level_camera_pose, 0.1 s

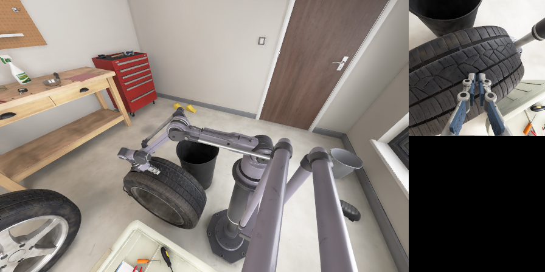R -298 713 507, 42 89 19, 62 -13 -77, 6. Camera 1396, 0 64 76, 100 0 0
R425678377542589519562487423006

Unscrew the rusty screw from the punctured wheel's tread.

R425681377537589527574489434000
